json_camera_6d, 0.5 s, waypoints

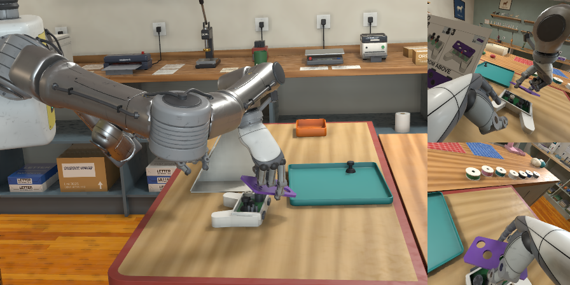R 126 97 1424, 5 82 57, 44 49 -75, 42, tips 12 9 134, 16 85 135, 7 49 68, -11 47 60. L -43 57 1497, 42 80 -43, -86 18 -48, 17, tips 15 -27 134, 16 -74 136, 7 -47 80, -11 -43 72. Base. Camera 553, -6 -96 -26
{"right": {"position": [0.126, 0.097, 1.424], "rotation": [0.897, -0.286, 0.337, 0.440, 0.493, -0.750], "gripper": 0.042, "thumb": [0.012, 0.009, 0.134], "index": [0.016, 0.085, 0.135], "middle": [0.007, 0.049, 0.068], "ring": [-0.011, 0.047, 0.060]}, "left": {"position": [-0.043, 0.057, 1.497], "rotation": [0.308, -0.569, -0.763, -0.855, 0.185, -0.484], "gripper": 0.017, "thumb": [0.015, -0.027, 0.134], "index": [0.016, -0.074, 0.136], "middle": [0.007, -0.047, 0.080], "ring": [-0.011, -0.043, 0.072]}, "base": [0.000, 0.000, 0.000]}

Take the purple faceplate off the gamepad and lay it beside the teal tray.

{"right": {"position": [0.153, 0.090, 1.449], "rotation": [0.637, -0.513, 0.575, 0.768, 0.356, -0.532], "gripper": 0.027, "thumb": [0.013, 0.031, 0.132], "index": [0.017, 0.066, 0.132], "middle": [0.007, 0.048, 0.068], "ring": [-0.011, 0.047, 0.060]}, "left": {"position": [-0.043, 0.057, 1.497], "rotation": [0.308, -0.569, -0.763, -0.856, 0.185, -0.484], "gripper": 0.017, "thumb": [0.014, -0.028, 0.134], "index": [0.016, -0.074, 0.136], "middle": [0.006, -0.047, 0.080], "ring": [-0.011, -0.043, 0.072]}, "base": [0.000, 0.000, 0.000]}
